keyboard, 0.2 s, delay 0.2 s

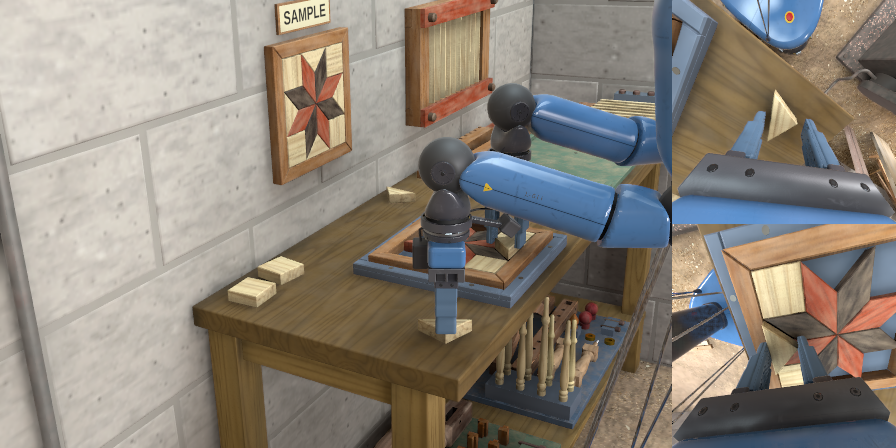R 267 523 1278, 0 100 0, -85 0 53, 39. L 135 543 1040, 0 100 0, -10 0 -99, 52. Base. Camera 580, -1 36 93, 100 4 0

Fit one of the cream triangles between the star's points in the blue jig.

R> f4 x3 L> f5
